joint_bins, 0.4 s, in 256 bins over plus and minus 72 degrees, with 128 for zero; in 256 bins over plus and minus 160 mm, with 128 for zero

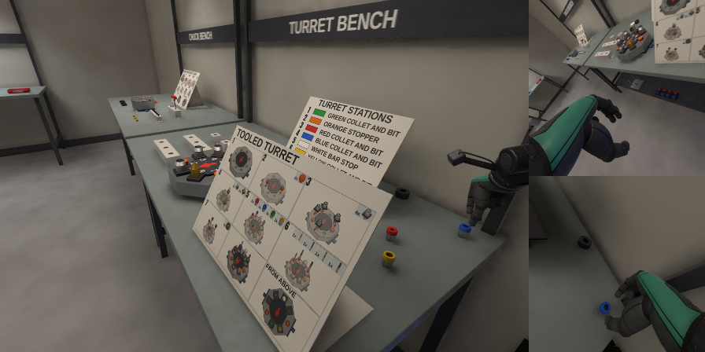R joints 94 47 -74 40 -117 58 -154, 704 -532 71, 0 -1 -100, 87 -50 0, 24, tips 15 20 125, 15 74 125, 6 44 74, -10 40 66, -22 39 59. L joints 143 97 -107 119 83 -80 23, 455 404 203, -1 0 -100, -100 -1 1, 43, tips 15 -17 125, 24 -76 125, 6 -76 125, -10 -41 66, -22 -39 59. Torso joints 185. Base. Head -1 15. Camera 185 -2 441, 89 -2 -45, -2 -100 0

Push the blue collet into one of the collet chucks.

124 127 128 126 129 123 128 64 128 128 128 128 128 128 128 128 128 128 128 128 128 128 128 128 128 128 128 128 128 128 115 128 128 128 128 128 128 128 128 128 128 128 128 128 128 128 128 128 128 128 128 128
